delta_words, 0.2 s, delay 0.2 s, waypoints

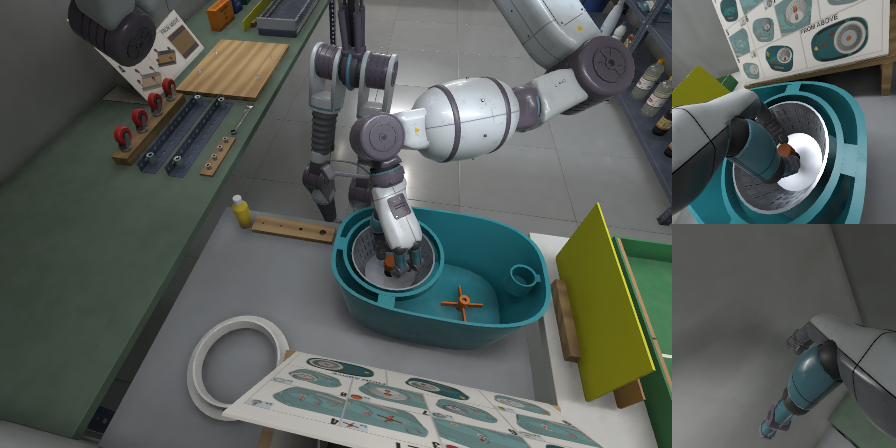R -293 -30 386, 30 43 -85, -92 -11 -37, 119, tips 21 -14 152, 30 130 154, 6 130 155. L 98 611 398, 1 100 0, -46 1 89, 21, tips 30 -37 153, 27 -84 154, 1 -73 154. Camera 749, -2 78 63, 100 2 0

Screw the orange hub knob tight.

R right 0 tipaway 0t500500500 L up 1 tipnear 1 cw 1 close 20t494492499i501508499m505502499
